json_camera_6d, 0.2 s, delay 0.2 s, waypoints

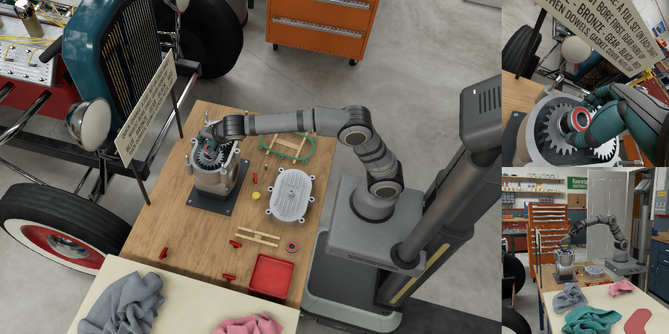R -130 -57 1296, -3 57 82, -69 -60 40, 46, tips 13 10 104, 20 69 106, 5 69 105. Base. Camera 2028, 1 -56 -83
{"arm": {"position": [-0.130, -0.057, 1.296], "rotation": [-0.720, 0.560, -0.410, -0.693, -0.603, 0.395], "gripper": 0.046, "thumb": [0.013, 0.010, 0.104], "index": [0.020, 0.069, 0.106], "middle": [0.005, 0.069, 0.105]}, "base": [0.000, 0.000, 0.000]}

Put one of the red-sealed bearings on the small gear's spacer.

{"arm": {"position": [-0.129, -0.064, 1.285], "rotation": [-0.720, 0.561, -0.408, -0.693, -0.604, 0.394], "gripper": 0.047, "thumb": [0.013, 0.010, 0.104], "index": [0.020, 0.069, 0.106], "middle": [0.006, 0.069, 0.105]}, "base": [0.000, 0.000, 0.000]}
